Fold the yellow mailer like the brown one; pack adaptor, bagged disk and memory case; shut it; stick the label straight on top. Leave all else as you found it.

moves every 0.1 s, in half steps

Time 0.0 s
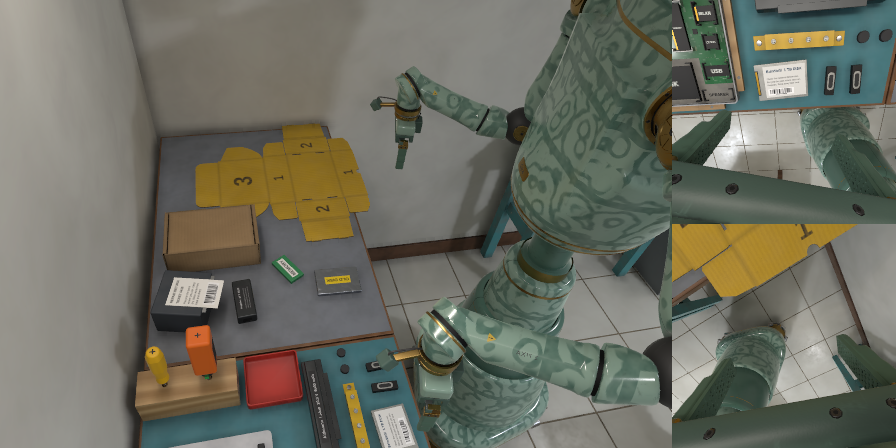C546 R559710527499600500508500600110e626664499 L553705348500600500508500600110e619633322

hold
R500500503
R498498509504496501500
R493496518513490501500
R488492529521484503500
R483488541529478504500
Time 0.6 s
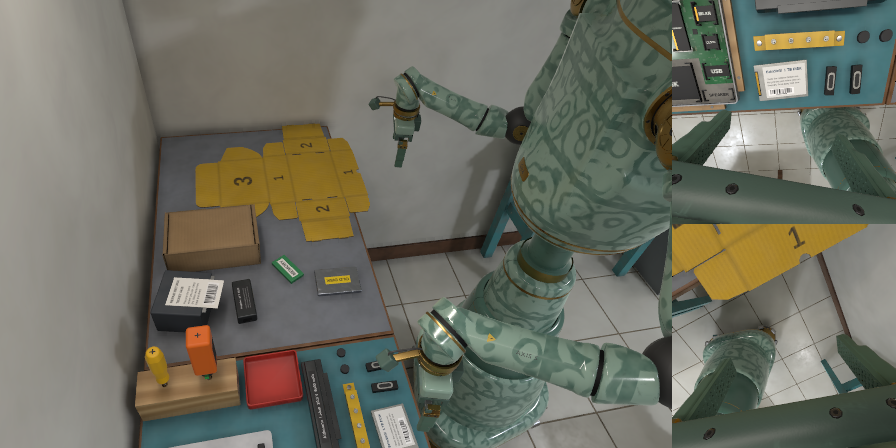C546 R557709530498600508502492600110e626664500 L553706348500600500508500600110e619633322

R475480550537472503500e497500503
R467470559547466504500e496500502
R458458564554460505500e498500506
R448442566561454503500e499500510
R436424561568448501500e498498511
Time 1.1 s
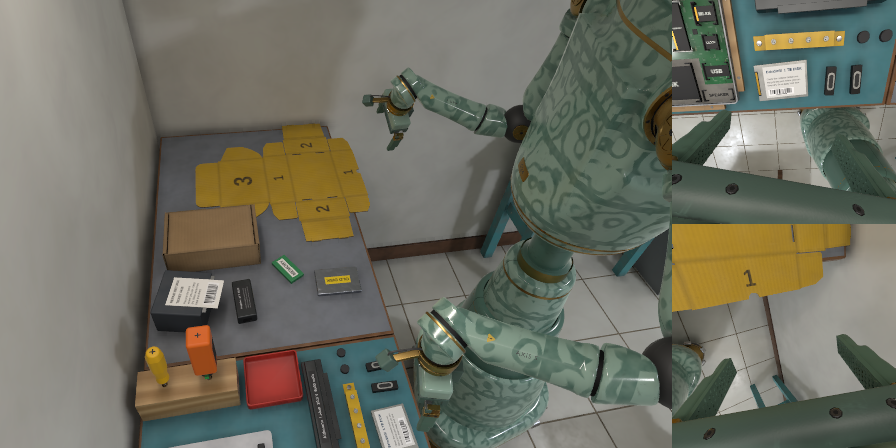C546 R547700546486587547472450582110e625664502 L553706348500600500508500600110e619633322

R423404552577442500500e497500513
R413386533585440500500e498500514
R403368508592436498500e498500514
R396356476599432496500e498498514
R395348438606428494500e500500518
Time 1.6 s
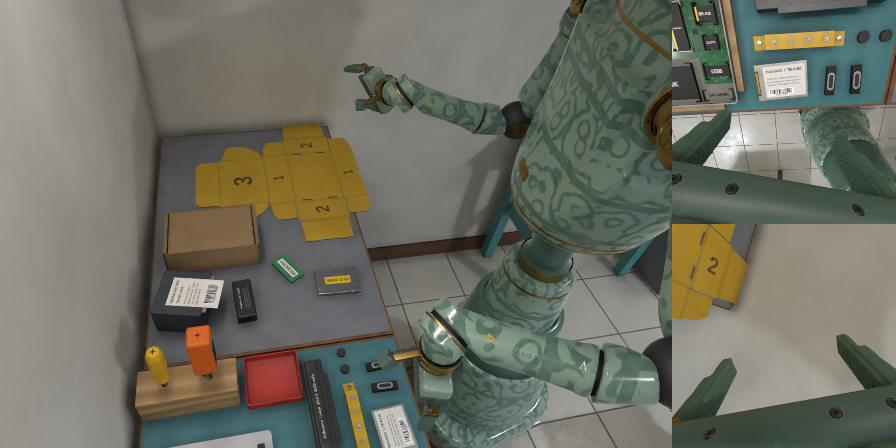C546 R524669551449534579445416500110e624663506 L553706348500600500508500600110e619633322

R401338406612432497500e496498523
R413320384619438500500e489496530
R431316360627444507500e483492538
R450336332634448508500e480490544
R472376311635452506500e479488545
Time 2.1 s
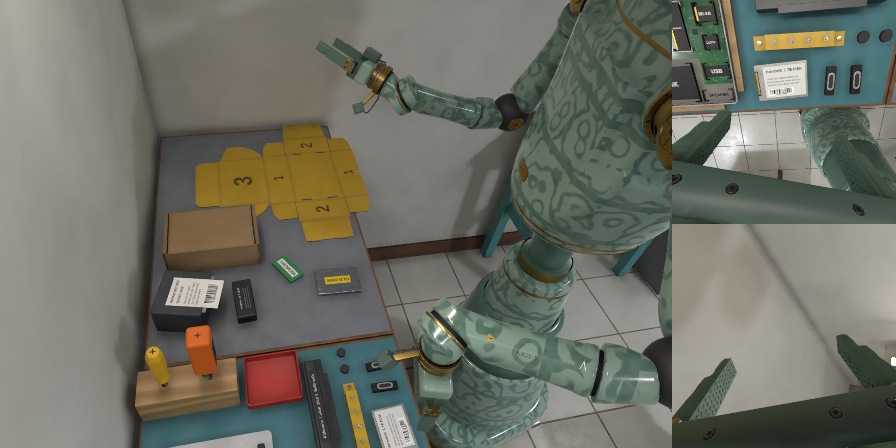C546 R503625518414463535472477407110e620662513 L553706348500600500508500600110e619633322

R491422301639458505500e479486548
R505474305639464505500e479484548
R515518322639470505500
R521560351638478503500
R521590388638484503500
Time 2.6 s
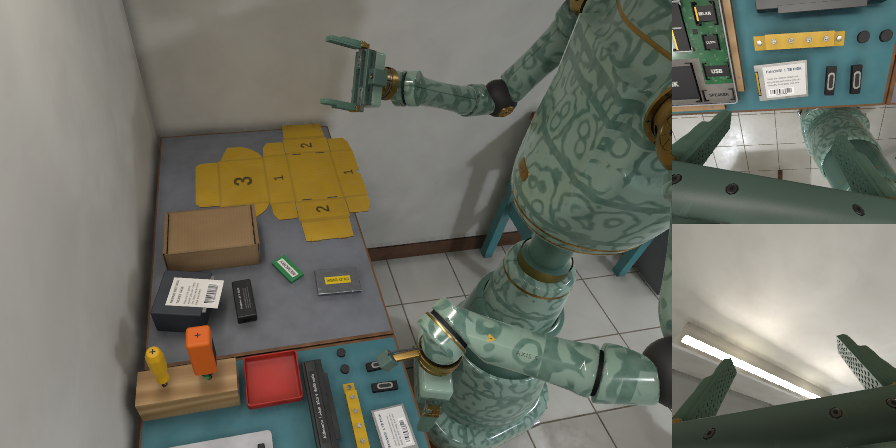C546 R504621471416468456495584447110e615658522 L553706348500600500508500600110e619633322

R518606431632488504500e479476548
R512614471629494504500e479474551
R506612511621500505500e482476545
R503602540615504505500e486478538
R499582562605508504500e487478534
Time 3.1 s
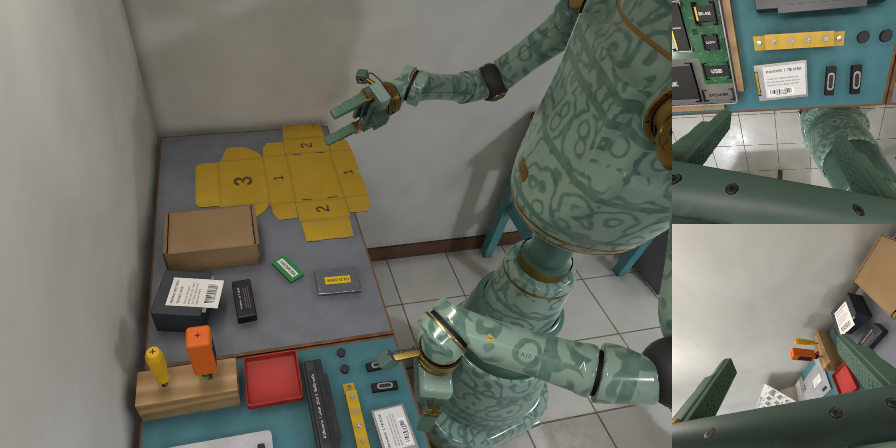C546 R507650466417525450492583554110e611653533 L553706348500600500508500600110e619633322

R497560577597510505500e488480529
R496542584588512505500e489482525
R496524587580514506500e492484522
R497510582570514505500e493486518
R498500575559514506500e494488516
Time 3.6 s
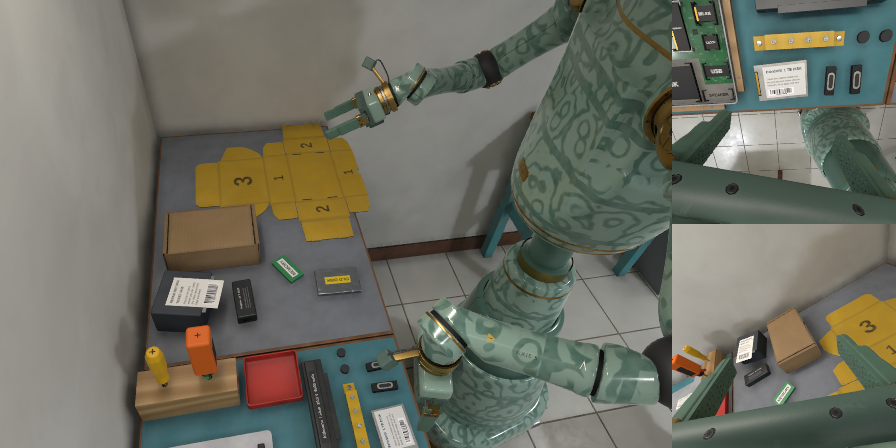C546 R506659485412545486497525597110e609648540 L553706348500600500508500600110e619633322

R500494564549514505500e495490512
R501490554540512506500e496492510
R501488541531508504500
R502490528521506503500
R501494514510504501500
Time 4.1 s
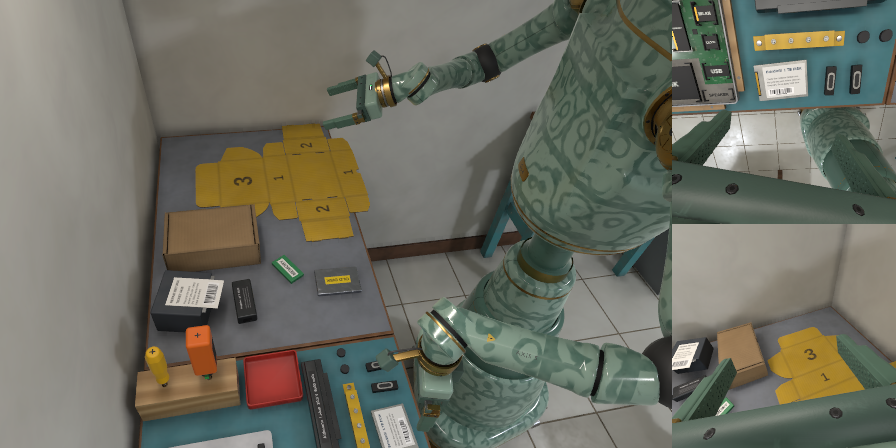C546 R506657501409540513508485599110e608646542 L553706348500600500508500600110e619633322

R502498504503502500500
hold
hold
hold
B501499500
B504497500
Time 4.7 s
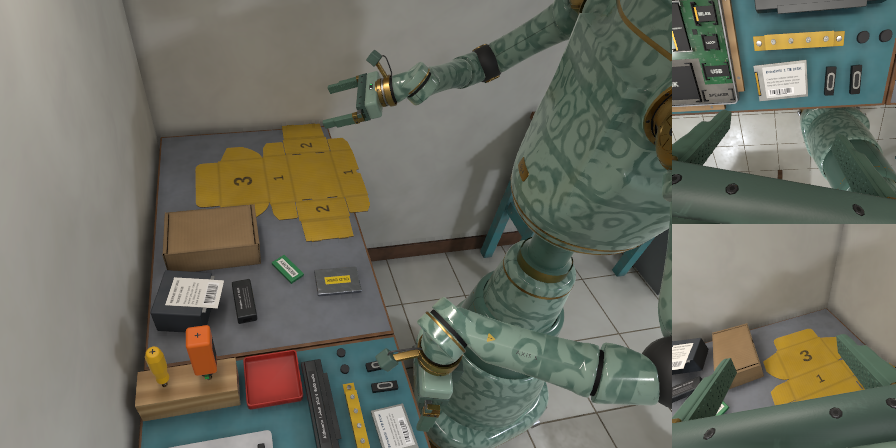C546 R506657501410540514508484598110e608646542 L553706348500600500508500600110e619633323

B508495499
B511492498
B515489498
B519486498
B522484498
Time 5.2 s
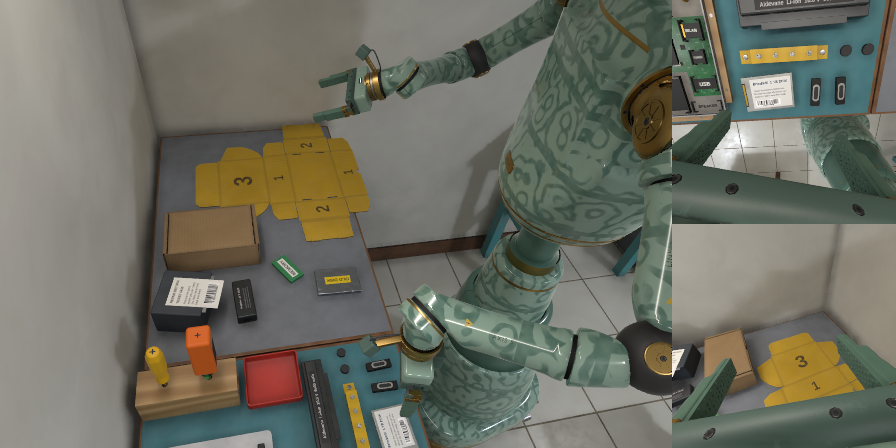C546 R499657508410540515509484598110e602646548 L545706354500600500509500600110e612633328

B524482497
B526480497
B529478497
B531478497
B532477496
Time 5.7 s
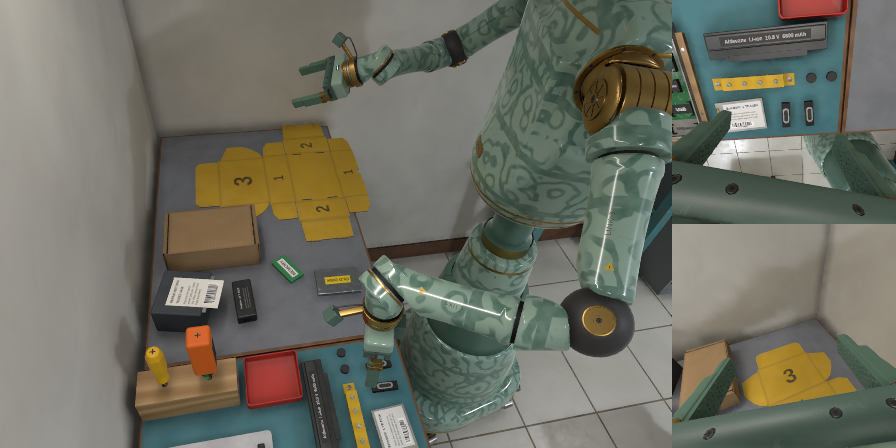C546 R486657523410540516510484598110e590646560 L530705368500600500510500600110e597633340

B533476496
B533476496
B533476496
B531477496
B530478497
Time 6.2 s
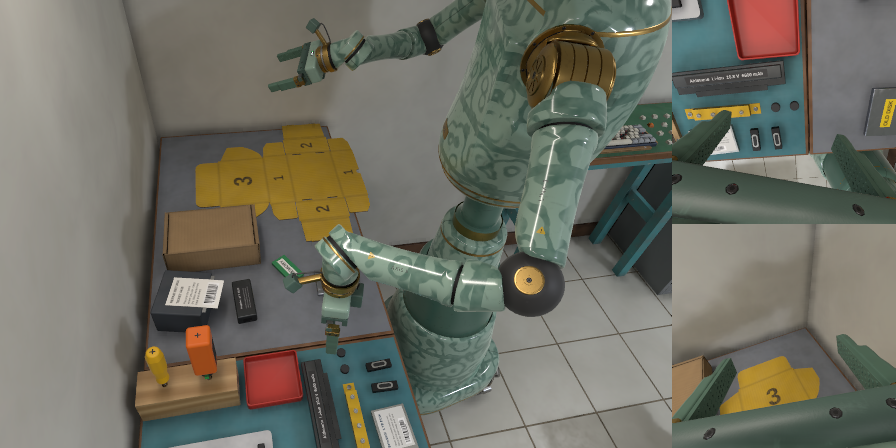C546 R470657539410540517512484598110e576646575 L513706384500600500511500599110e579633355

B529478497
B527480497
L502498501 B524482497
B522484497
B519486498
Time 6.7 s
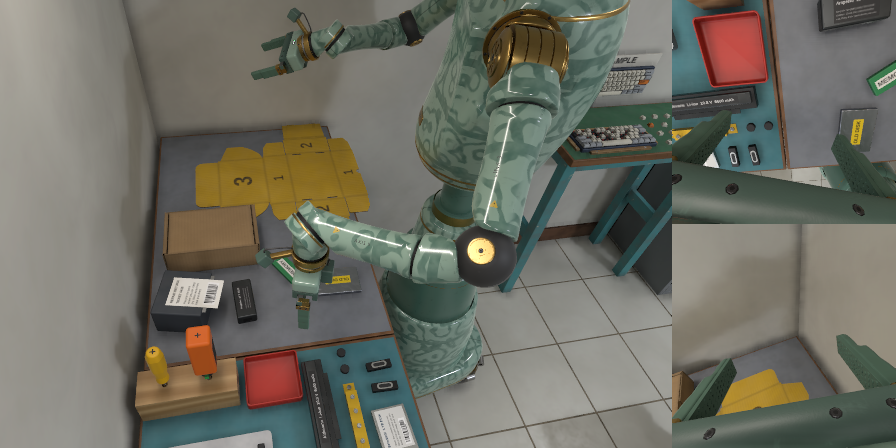C546 R459657552410540518513484598110e564646587 L500705396500600500512500599110e566633367

B515489498
B512492499
B508494499
B504497500
hold
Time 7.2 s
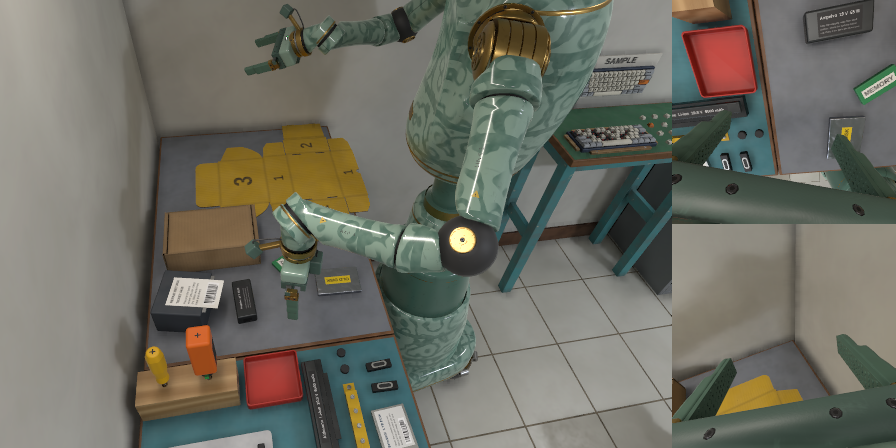C546 R455657556410540518513484598110e559646592 L496705401500600500513500599110e560633372

hold
hold
hold
hold
L500500500
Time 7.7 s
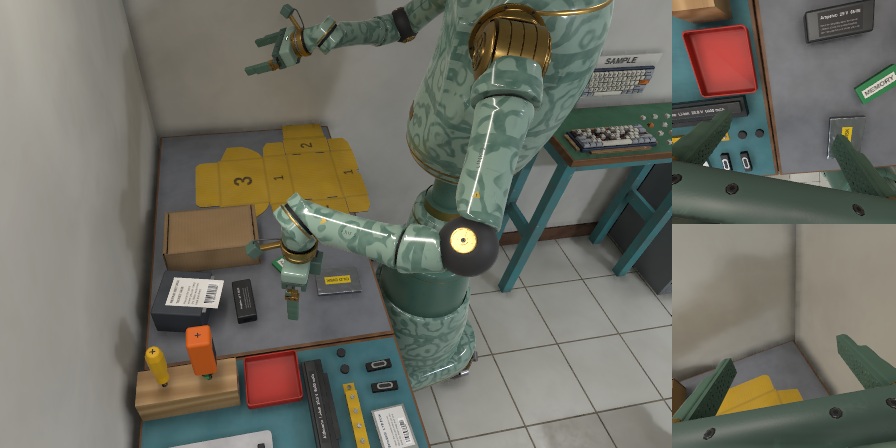C546 R455657556410540518513484598110e559646592 L496705400500600500513500599110e560633372

R501510498e513532476 L500510500e492498493
R500526500e525568453 L500526500e488504487
R500542500e529586443 L501540498e485514487
R499550502e529584443 L500550500e487524491
R502550501e523576449 L500550500e490528494
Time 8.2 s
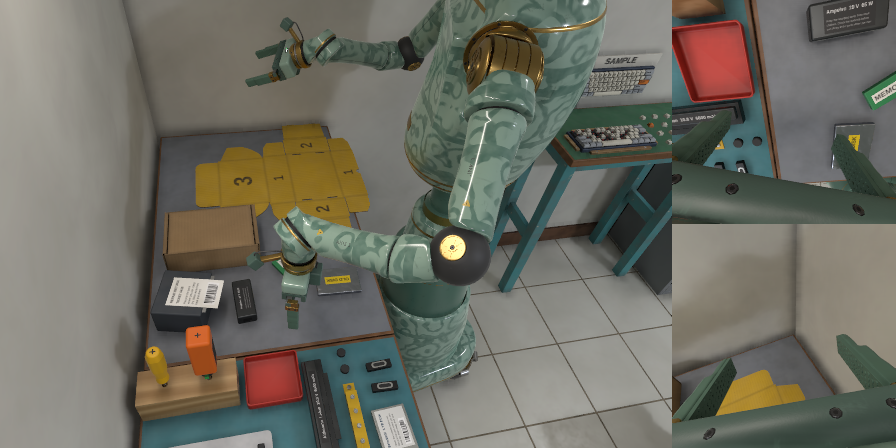C546 R455667556411541518512484598110e565662582 L496715400500600500513500599110e557636370

R502544501e517566456 L501544498e491528495
R502540501e513560461 L500540500e492528493
R502536501e510558461 L502538501e492528493
R502538501e511560454 L502538501e491526492
R500530500e509560447 L500530500e489522491
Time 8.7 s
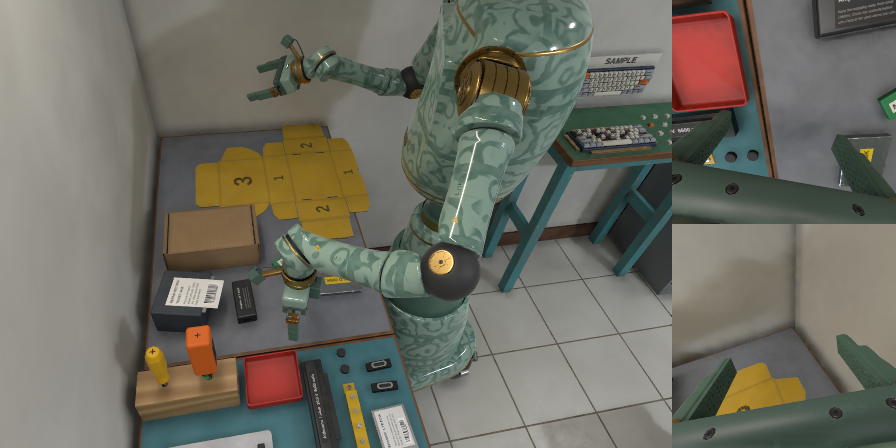C546 R455678556410541518512484598110e569679571 L496726400500600500513500599110e555643368

R502518501e506546444 L500518500e491512489
Re504522461 Le494500495
R502498501
hold
hold
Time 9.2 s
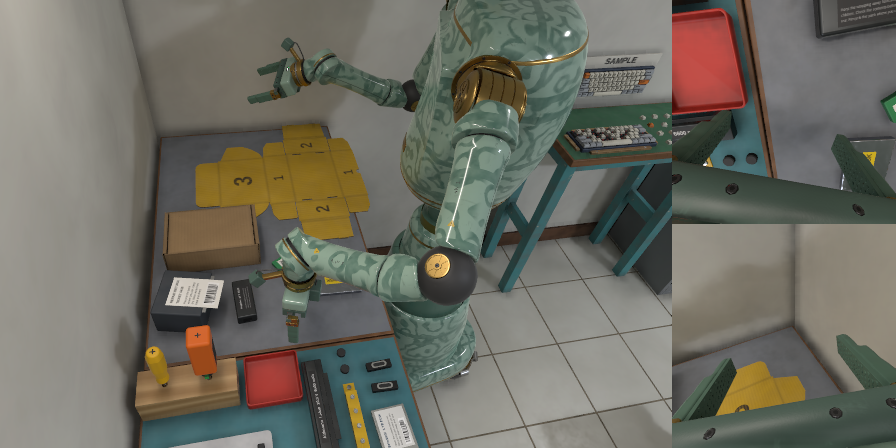C546 R455679556410541518512484598110e570685563 L496727400500600500513500599110e554644367

R502504501501502498483 L500502506500500500486
R505522510502500489500 L498502530499496502500
R508542521501498477481 L494504559496494502468
R511554530501496469500 L490504584494492500500
R511560530501496466482 L488506596493490502480
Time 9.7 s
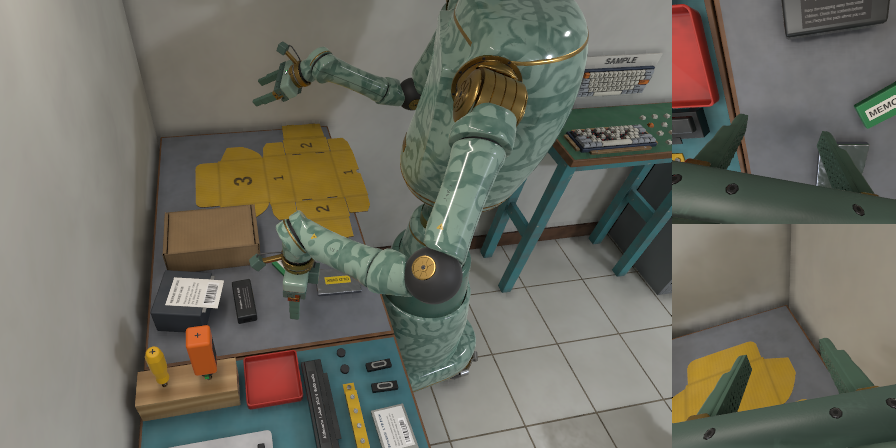C546 R457688561418555517508481598061e569684564 L494728414500600497508503600063e551651372

R511560530501496466500 L488506601495488503500
R512558529502496467482 L490506603495488503481
R513558530503496466500 L490506603493490502500
R513560530502496464482 L488508601493490502480
R512558532501498466500 L490506600496490502500
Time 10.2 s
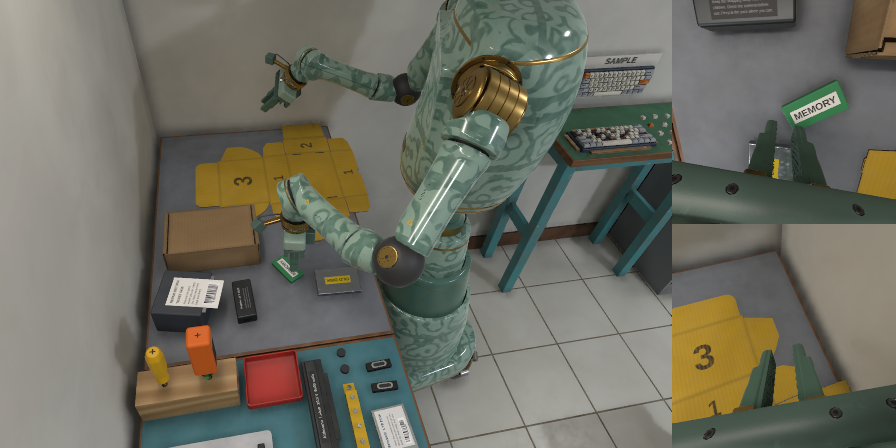C546 R460704569439577516498479598021e564682567 L491730441498600491498509600017e540664389

R513560530501498466487 L490506600495488503483
R512558529501496466500 L488506601495488503500
R512558529502496467495 L490506603495490503500
R513558530502496467500 L490506600495490503500
R513560530503496466500 L490506600495490503500
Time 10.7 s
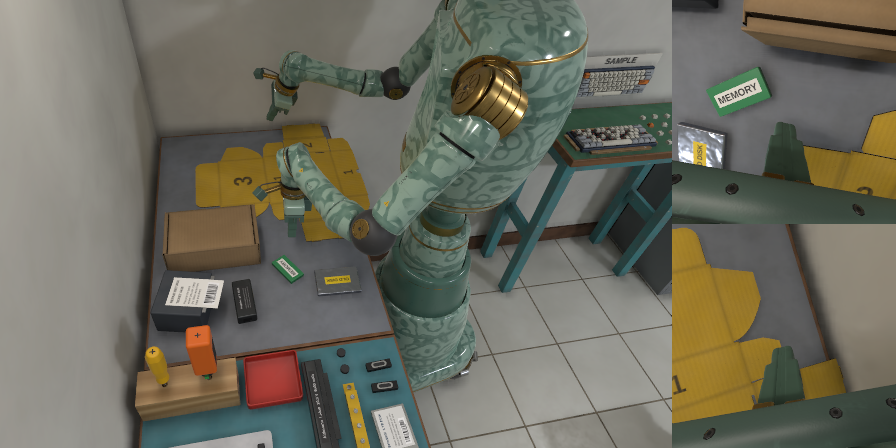C546 R463720577464592515488479597000e556678568 L488732467497599486487514598000e531671413

R512556529502496467500 L491504593496490502500
R510556528502498467500 L490504587496492502500
R509550526502498470500 L493504571496492502500
R508540521501498477500 L496502553497494503500
R508522512501498487500 L499500528499498502500
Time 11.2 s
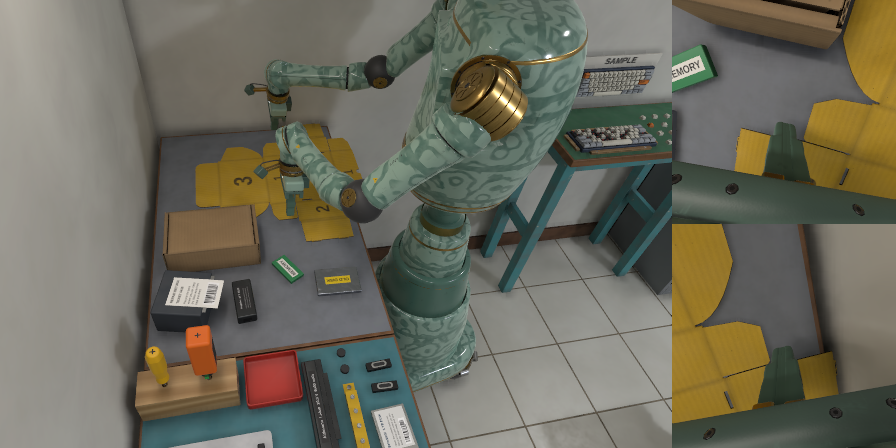C546 R465733583489598516481482596000e545671569 L486733486497598482480517596000e527671435

hold
hold
R501500498500500500500
L500500500
R500502500 L500504500
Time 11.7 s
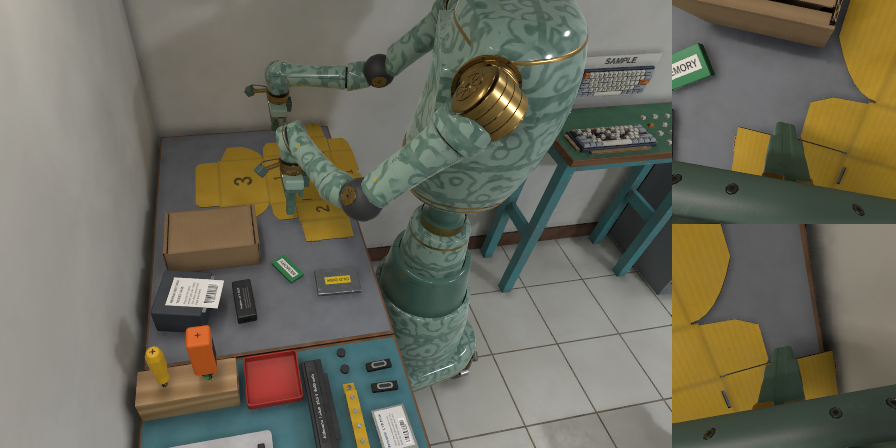C546 R466733583489598516480482596000e544670569 L486733487497598481480518596000e527671436

R502518501 L502522501
R500536503 L504540501
R500540503 L504546501
R499534502 L503540500
R500528500 L500530500
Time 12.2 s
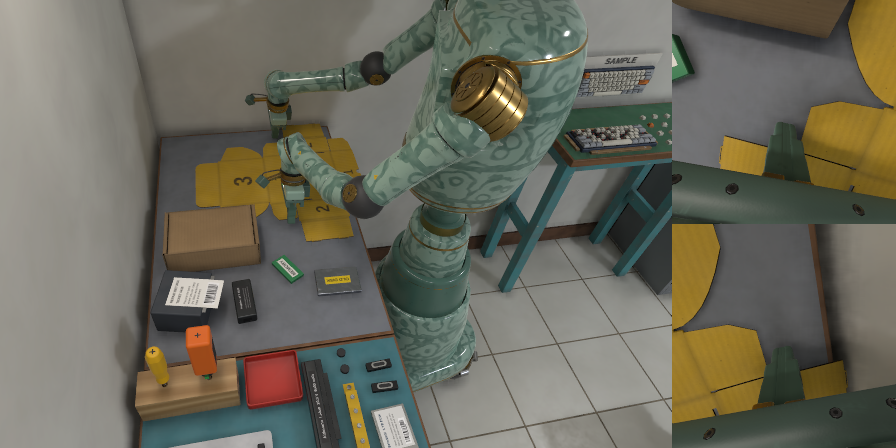C546 R465742584490598516480482596000e541668569 L486743487497598481480518596000e528672439

R500522500 L500520500
R500512500 L500510500
hold
hold
R502506491 L499506507
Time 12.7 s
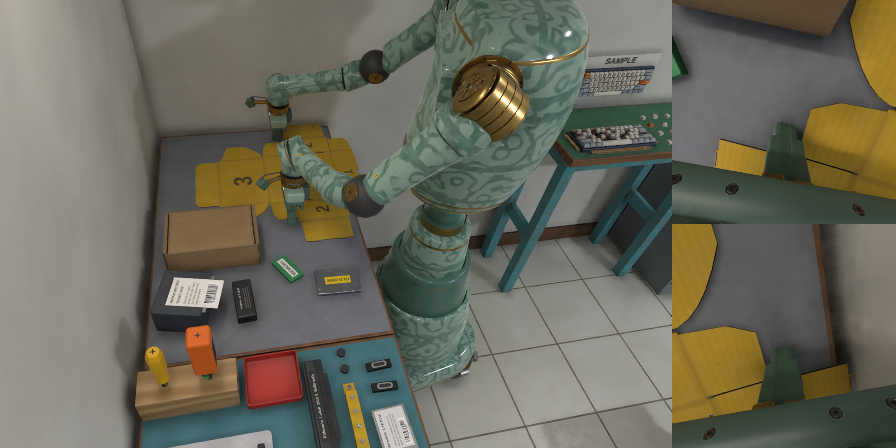C546 R466743584489598516480482596000e540667569 L486744487497598481480518596000e528672440

R503504484 L498504514
R504504477 L497504521
R504502480 L496502526
R502500486 L496500520
R501496496496500499500 L498496511504498501500
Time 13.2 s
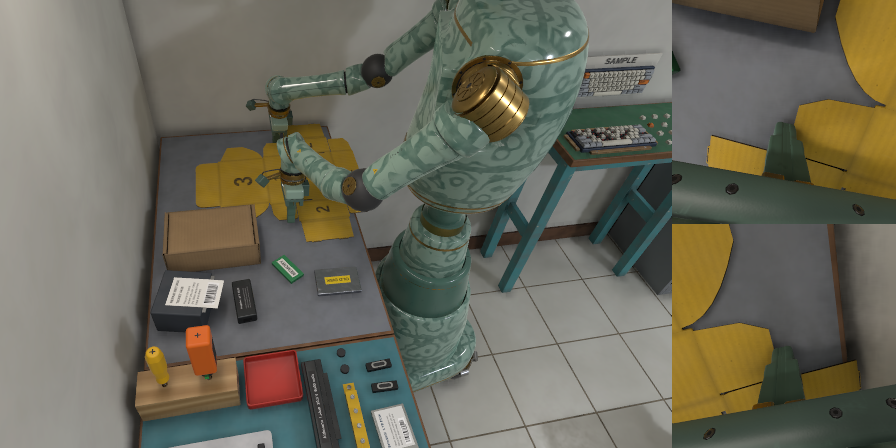C546 R466743581489598517480481596000e542669567 L486744490497598480480519596000e527671444

R500488494491500498500 L498488509509500502500
R501480493491500498500 L499480507510500504500
R502474489489500498500 L499472510513500503500
R503472484486500498500 L500470516516500503500
R504474480484500497500 L499470520516500503500
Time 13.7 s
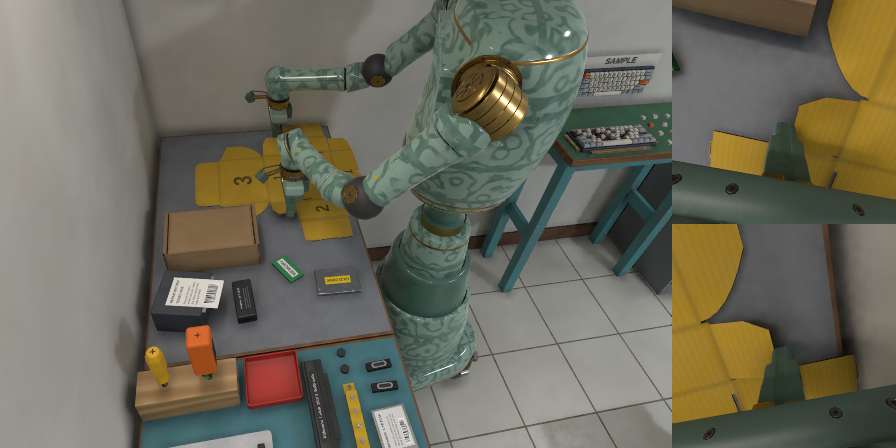C546 R466737580491599508481490598000e542669568 L485739491495599490480509598000e528672439

R504478483484498497500 L498474517516500503500
R500502497486498498500 L502498501514500502500
R496530517489500498500 L506526481511500502500
R494540522 L505538476
R497534516 L502534483
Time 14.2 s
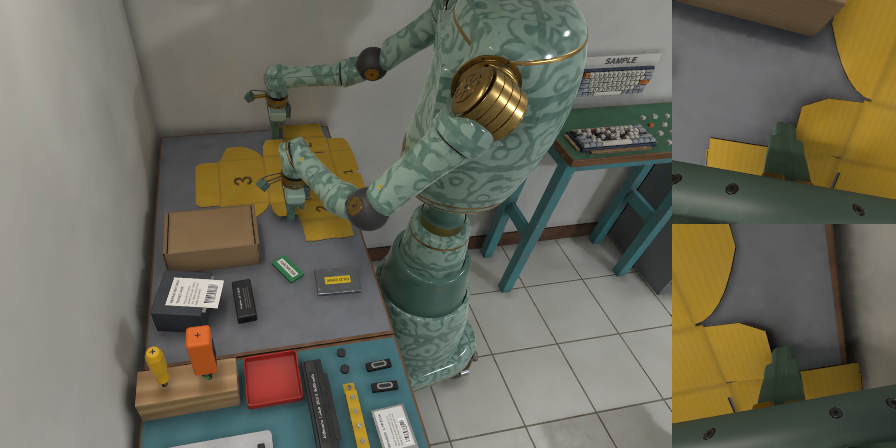C546 R466742582493600499480499598000e539666570 L485742489493600498480501598000e530674432

R502520501 L501522498
R505506488 L499508513
R503496487 L499496513
R502490491 L499490507
R504482490 L499480510
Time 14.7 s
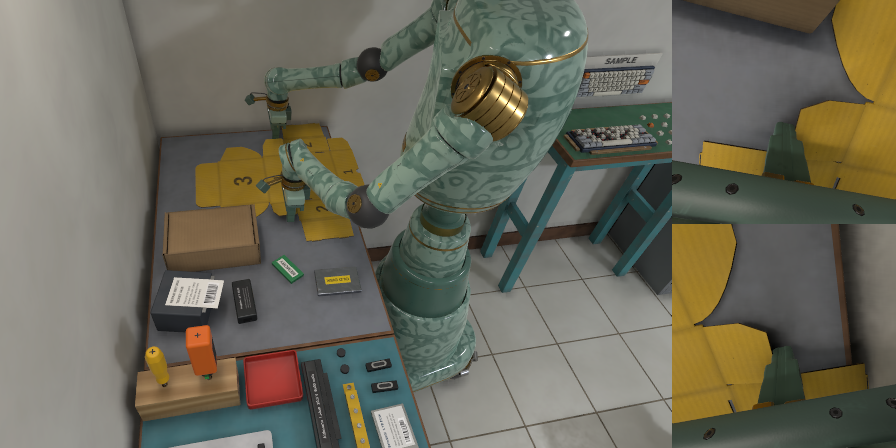C546 R466742581493600500480499598000e539666570 L485743491493600498480501598000e530674434

R503476487 L499472513
R503474484 L498470517
R504474480 L497472521e489492506
R505476476e513512498 L496474523e488490511
R505478473e511510496 L495476527503500500500
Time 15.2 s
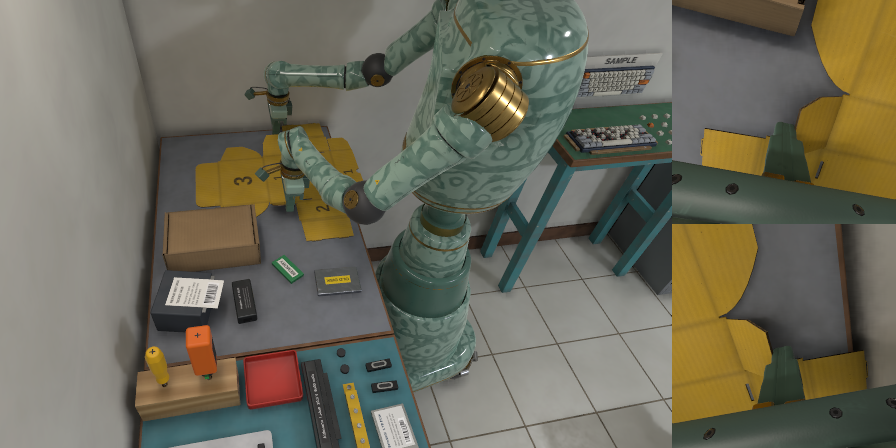C546 R467735577492600500480498598000e542669569 L485736494493600498480501598000e528672435

R506482466491498498500e508508488 L494478537507500501500
R510486455487500497500 L492482546513500503500
R512494447486500495500 L490492555516500503500
R512498444484500497500 L487498555516500503500
R512510444486500498500 L491510553513500503500
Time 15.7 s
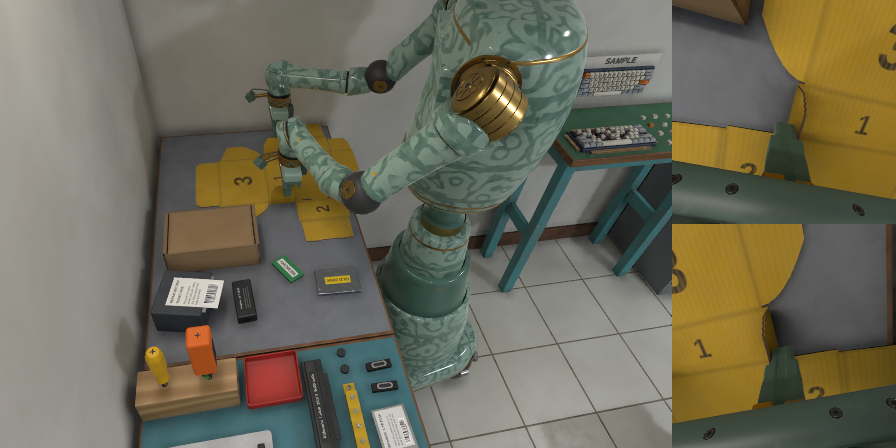C546 R469733564495599489480510598000e545672564 L482734507491599509480490597000e527671441

R512524450490500496500 L491524550510500504500
R508532457 L493532542
R506534468 L494532532
R504530480499500502500 L497530519
R505524488 L499522510
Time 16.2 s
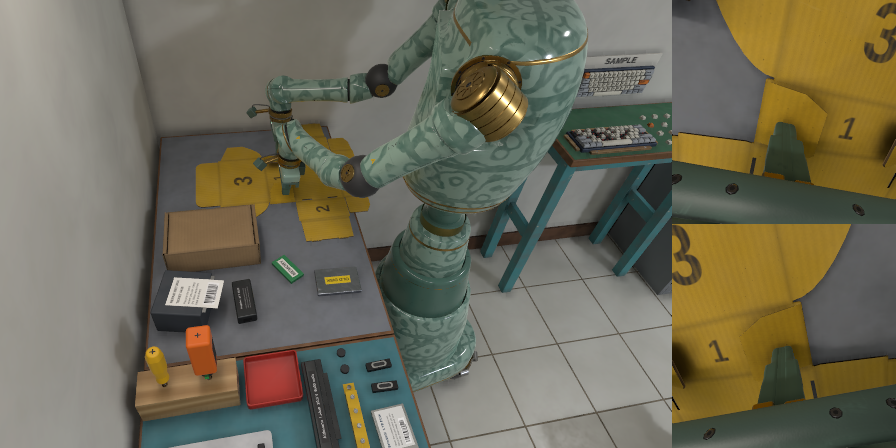C546 R471741556496599486480513597000e545673560 L480741515490599512480486597000e527669452

R503512497 L500512503
R502500501 L500500500
R499480507 L501480493
R497462519 L504462483
R493454536504500501500 L509454463496500499500
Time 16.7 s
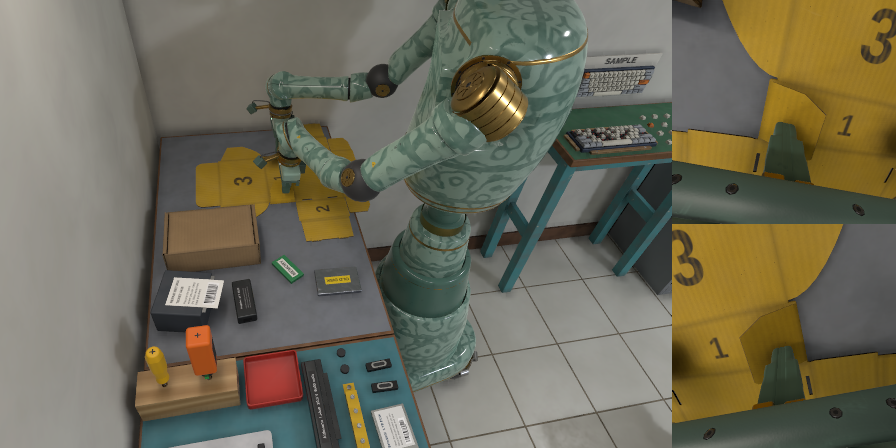C546 R471736558495599486480513597000e546673561 L481737513490599512480486597000e527669449

R489456552509500502500 L512456447491500498500e498508445
R486464568514500502500 L514464432487500497500
R485470569514500505515 L515474425484502497500
R492466533502500513500 L515482428489516498500
R498456496489502519536 L515484431494530498500
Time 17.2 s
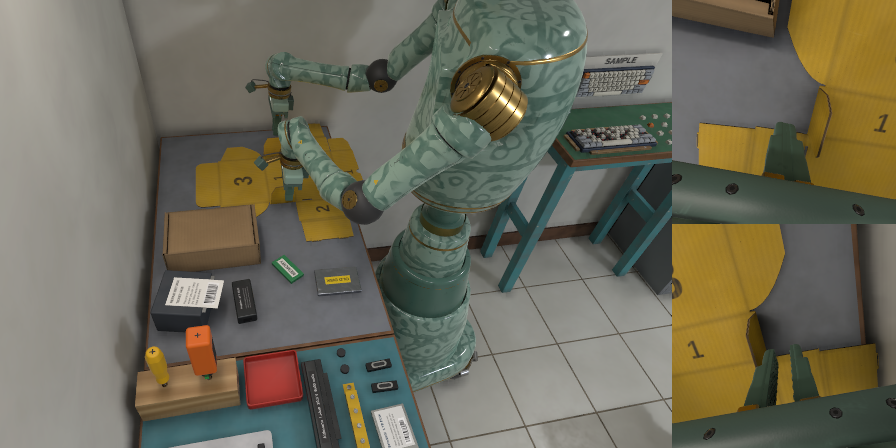C546 R468727571489599492480506598029e546672566 L484729496492600503487496599000e527672434

R505462473486502519500 L512486431496536499500
R508474467487502518500 L510488431497538500512
R504490477 L507492434498538499500
L505494433498538499527
R500500497499500502500 L503496433497538500500
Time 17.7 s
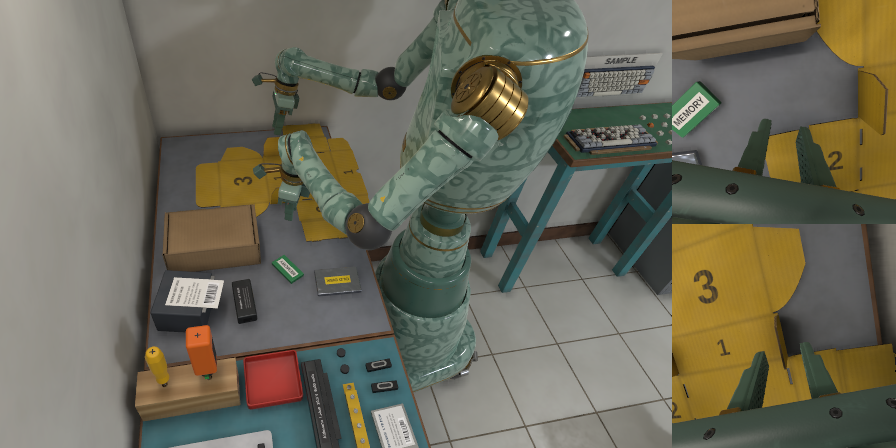C546 R469722566479597485480511597036e552677564 L486727478493600504522498597028e529670416

L501498432497538500518
L500498433498538499500
R502498501 L500500433498538499517
L498500432499536502500
L498500432499536502504
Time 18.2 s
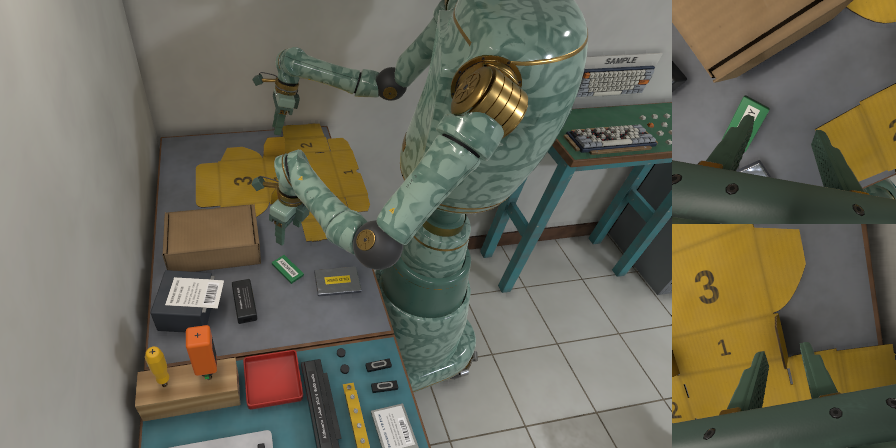C546 R469722566478596484480511597036e553677565 L486727460494600505554499584068e532666400

L498504435498538499500
L499510438498538499500
L499524449499528502500
L500532463499518502500
L502522483500510500500
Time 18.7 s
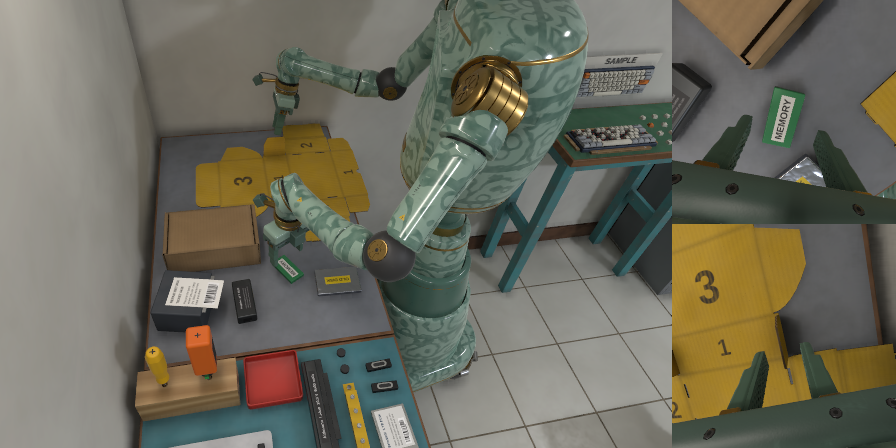C546 R469722566478596484480511597036e553677565 L486732447495600505574500567068e536662391

L501508496
hold
hold
R497520495 L501518498
R494542492 L503536497498502499500
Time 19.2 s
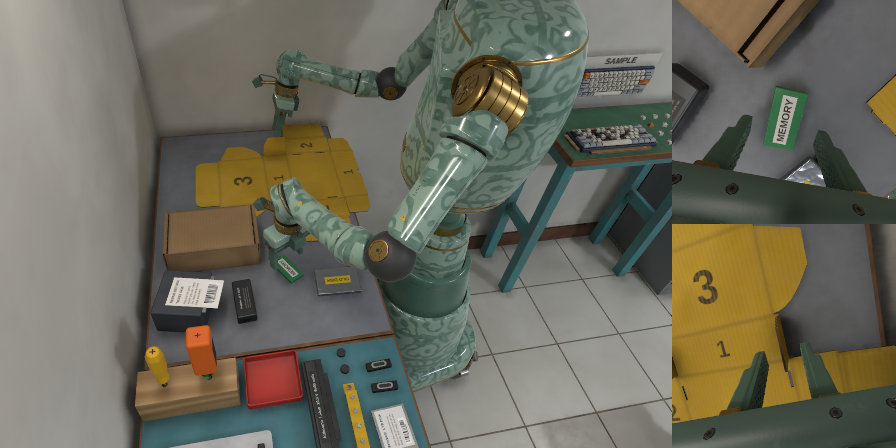C546 R468725565478596484480511597036e553677565 L486735446495600506575500567068e537663391

R492550491 L504544498
R492546493 L501538498
R494538495 L501532498
R497528495 L501522498
R500516497 L501512498
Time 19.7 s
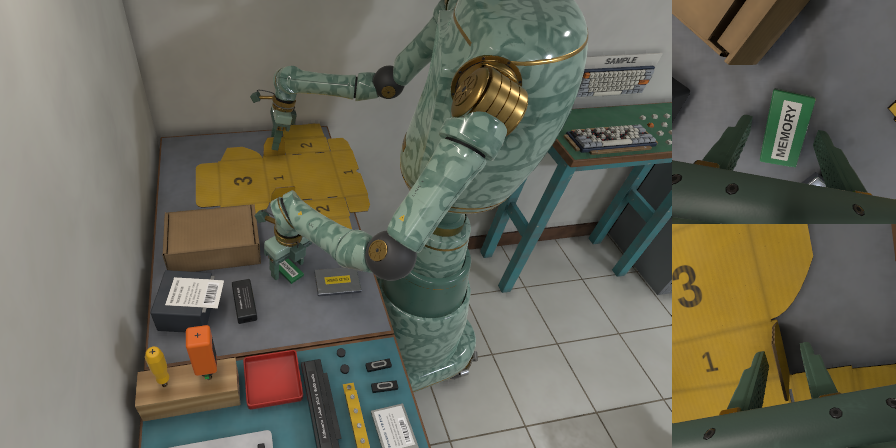C546 R467735563478596484480511597036e551676565 L486744446496600505575500566068e538666395

hold
hold
R500498500500500500494 L502498501502500501494
hold
R500498500500500500494 L500500500500500500494
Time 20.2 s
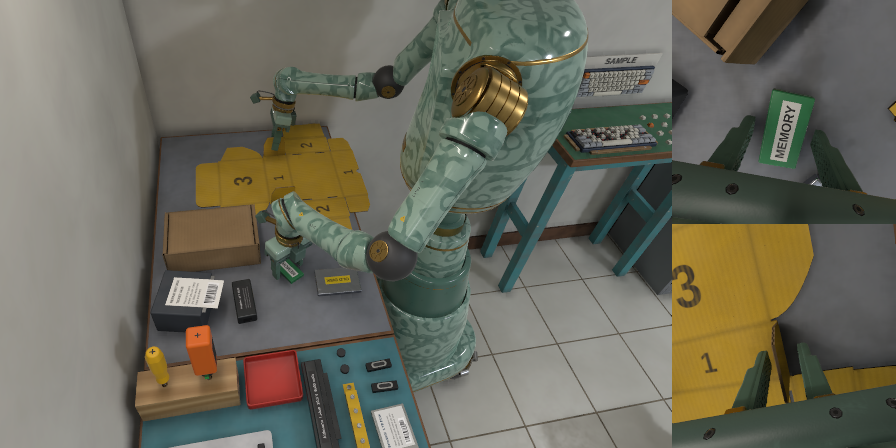C546 R467736563478596485480511597023e551676565 L487744446495600506575500566055e538666395

hold
R501500498500500500494 L500498500500500500494
L500498500
R502500501500500500494 L500498500500500500494
R502498501
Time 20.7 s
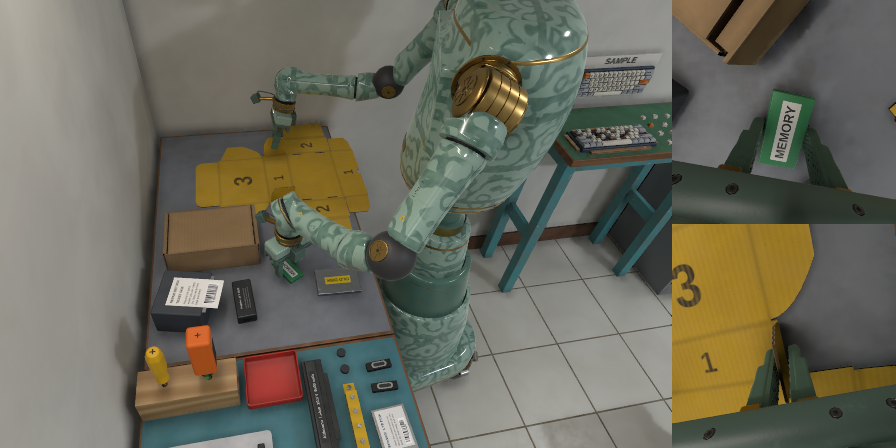C546 R467736563478596485480511597012e551676565 L486744446496600506575500566044e538666395

R500498500500500500496 L500500500500500500494
hold
R500500500500500500497 L500500500499500502494
hold
L502500501500500500500
hold
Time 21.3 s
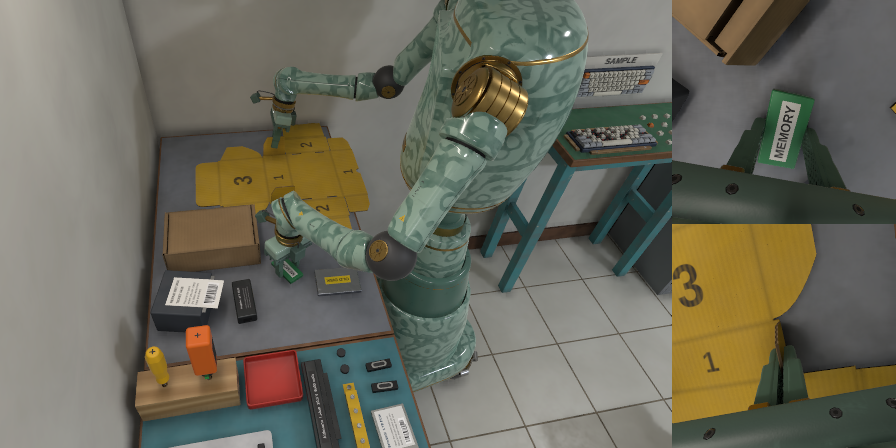C546 R467736563478596484480511597002e551676565 L486744446495600505575500566041e538666395

hold
R502500501500500500504 L502486491
L503474479
R501500498 L504476456
R501498498500502500500 L506490439
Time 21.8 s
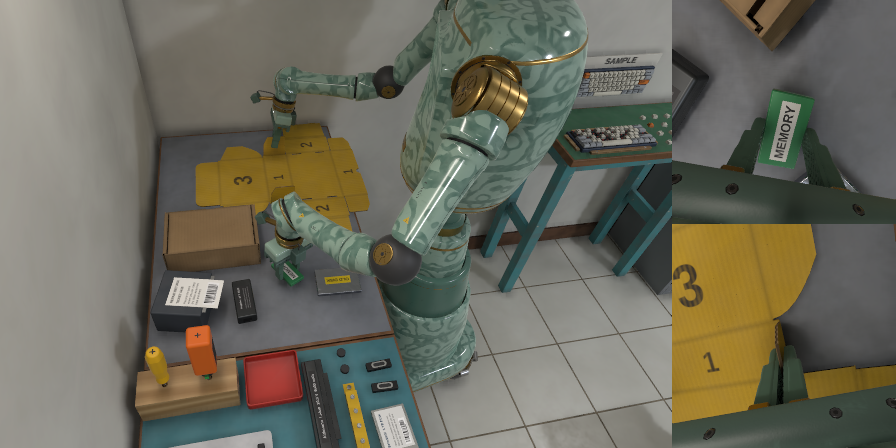C546 R467736563478596484481511597002e551676565 L487740440495600505575500566041e539664390

R504498495500506500500 L506500436
R504498493500508500500 L505508446
R504498493500510500500 L503516466
R504496493500512500500 L503522484500500500515
R507496492500512500500
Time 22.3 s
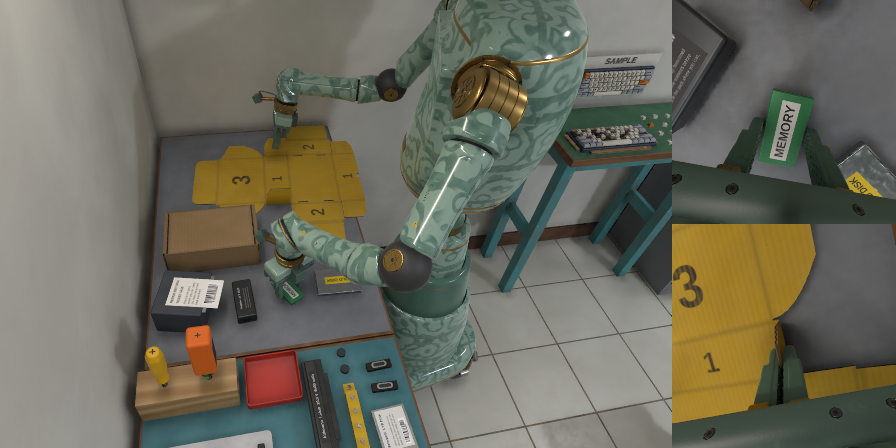C546 R468735561477596486489511599002e553677563 L488744430495600505575500566056e542661385

R508498488500514500500 L501504498
R509500487500516500500 L500500500
R509498487500516500500 L500496500
R511498488500514500500 L497470500500498500500
R511498488500514500500 L496444502499494502494
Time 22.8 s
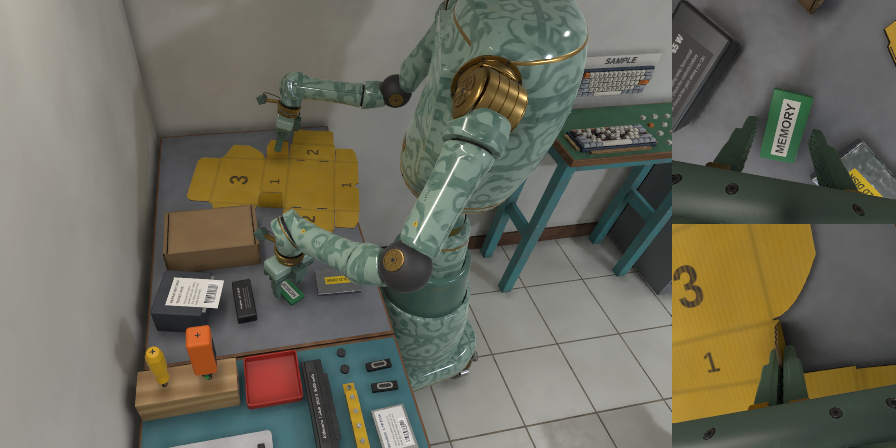C546 R470735558476596489502511599002e556680559 L487740430495600505574500567054e542660384

R511500488500516500500 L508444518494484500500
R510500485500516500500 L524456542492472501494
R508500485500512500500 L535474560492464501500
R506500487500508500500 L541490568492464501494
R503500487500506500500 L543496569490464499500
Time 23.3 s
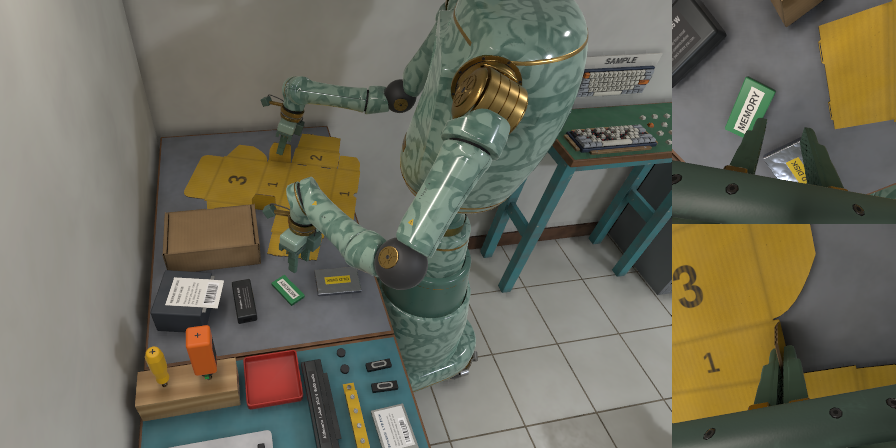C546 R472735555475596492513511599002e559681555 L494732441494600498556505582038e541662386

R500500484 L544496571489464501494
R498500487 L543496569490464502500
R498500493 L546500569492464501494
R500500497 L549504569492464501500
L547510562490466502494
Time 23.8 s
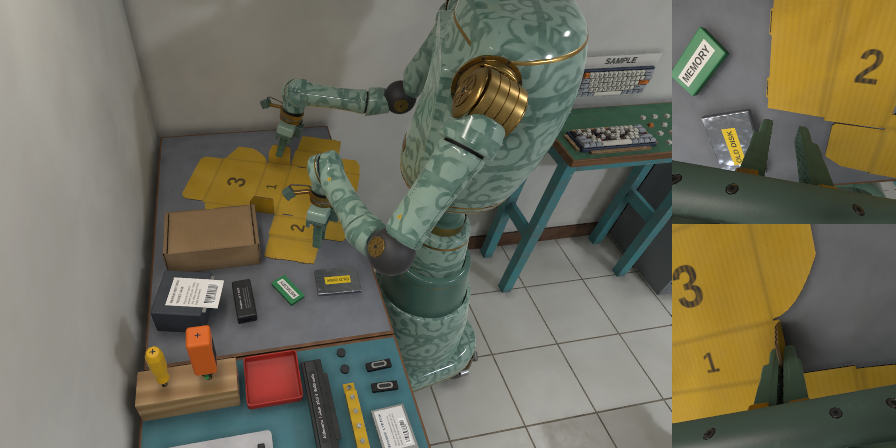C546 R472736552475596493514511598002e559681554 L507732461496599486524515596020e539671401

L543514551493474502500
L535516539497484500494
L521510521
L509504508500498500495
hold
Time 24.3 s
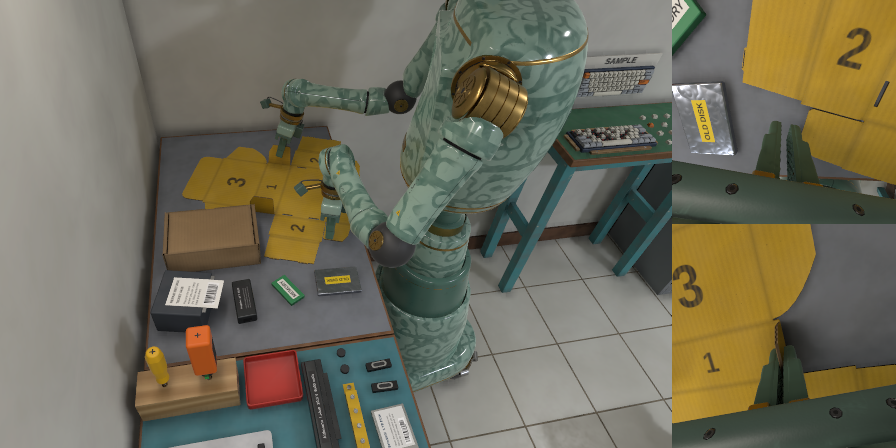C546 R472736552475596493514511598002e559681554 L513734468497598483514517598008e541676410

L500500500500500500497
hold
R500500500500500500521
hold
hold
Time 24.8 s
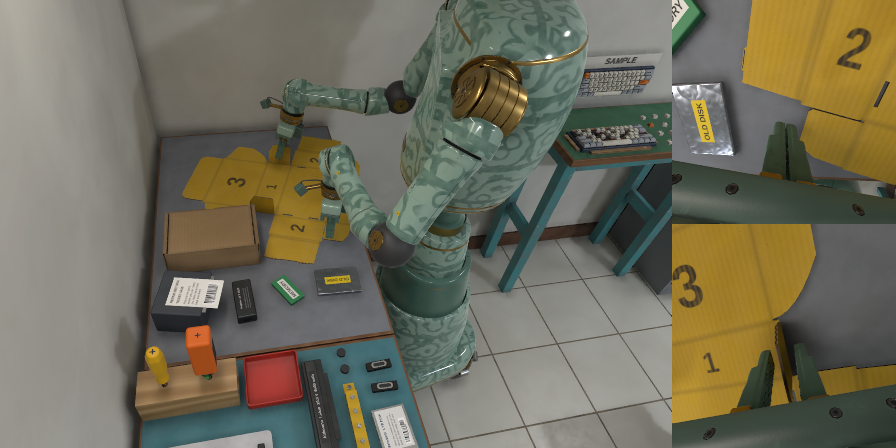C546 R472736552475596493514511598023e559681554 L513735468497598483514517598001e541676410

hold
R503496500
R504486501
R507474501
R512454505
R521442510501500498497
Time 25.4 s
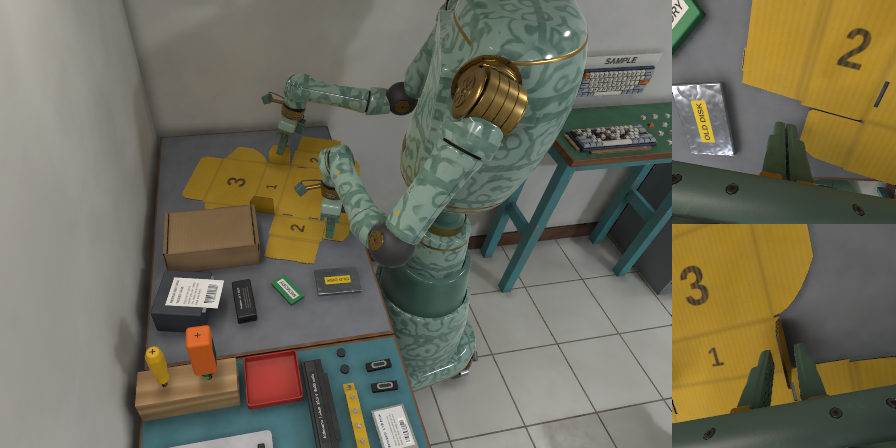C546 R473730553474596493514511598023e560682553 L513735468497598483514517598001e541676410

R544454525505500494500
R571476541511500488493e538514499
R591492545513500485500
R599500541514500483494
R605508528513500482500
